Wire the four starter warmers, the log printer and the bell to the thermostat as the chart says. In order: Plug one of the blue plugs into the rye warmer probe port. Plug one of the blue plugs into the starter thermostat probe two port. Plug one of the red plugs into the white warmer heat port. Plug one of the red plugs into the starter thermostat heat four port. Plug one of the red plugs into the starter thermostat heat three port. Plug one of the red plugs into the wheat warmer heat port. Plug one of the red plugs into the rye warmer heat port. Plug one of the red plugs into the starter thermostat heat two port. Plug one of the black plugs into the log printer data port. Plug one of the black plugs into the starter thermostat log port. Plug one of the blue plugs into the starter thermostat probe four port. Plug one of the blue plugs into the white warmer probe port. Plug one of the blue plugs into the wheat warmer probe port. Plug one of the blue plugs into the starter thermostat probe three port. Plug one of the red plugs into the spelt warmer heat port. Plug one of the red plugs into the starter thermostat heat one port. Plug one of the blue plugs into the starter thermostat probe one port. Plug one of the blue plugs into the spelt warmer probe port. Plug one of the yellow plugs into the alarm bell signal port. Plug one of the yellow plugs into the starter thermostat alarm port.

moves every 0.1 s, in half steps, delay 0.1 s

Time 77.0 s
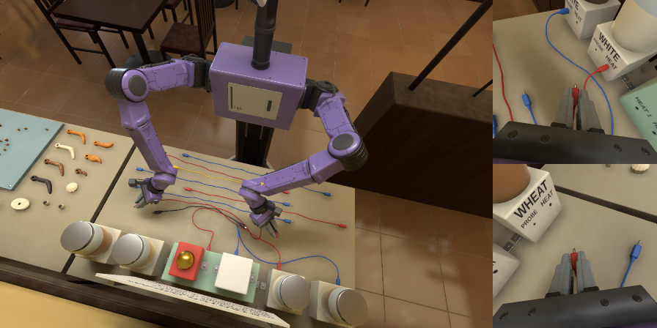C562 R397735328437571467454500589012e418622383 L537724298546571446424501435012e578635339

R446496469498454499500 L372474483500550500500e458514499
R447496468498454499500 L372482481499550502500e458518499
R447496468498454499500 L373492479500552500500e458524499
R447500468499454502500 L376510474499552502500e456536498
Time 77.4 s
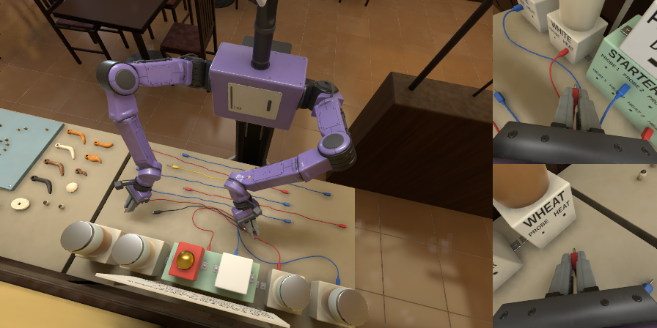C562 R389735323448571452432500574012e410623390 L516720296530571436409501459012e571637339

R449500464499454502500 L383530471499552502500e459548497
R451504465500454500500 L399552468499550502500e469556496
R455504466500452500500e442544555 L421568467499550502500e482558498
R461506472500452500500e437556567 L447574468499552502500e502552494
